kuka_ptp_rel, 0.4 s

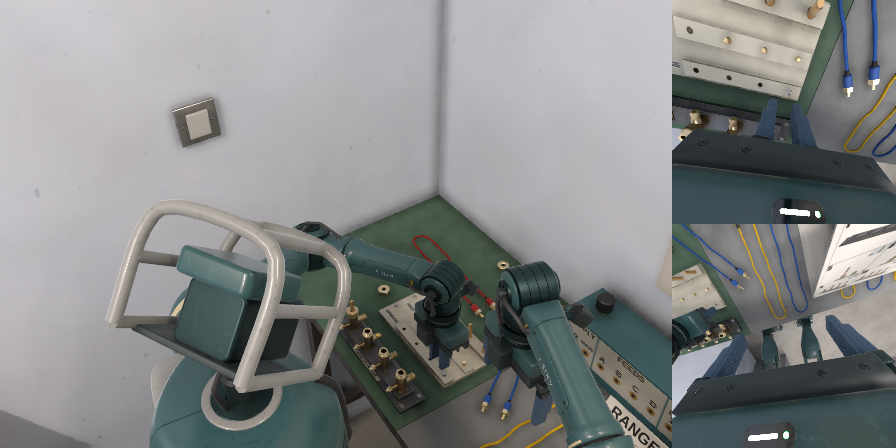R joints 99 22 -74 98 -78 108 -101, 413 -51 267, 0 0 -100, 0 -100 0, 110. L joints 64 44 -67 110 -106 100 -113, 425 179 67, -1 0 -100, 10 -99 0, 20. Torso joints 350. Base. Camera -5 -517 1096, 26 73 -64, 92 -39 -8

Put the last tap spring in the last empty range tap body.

R: PTP_REL {A1 -0.05, A2 0.04, A3 -0.02, A4 0.02, A5 -0.04, A6 -0.04, A7 -0.04}
L: PTP_REL {A1 -0.86, A2 -1.39, A3 -1.09, A4 -2.26, A5 -1.71, A6 -1.52, A7 -0.80}
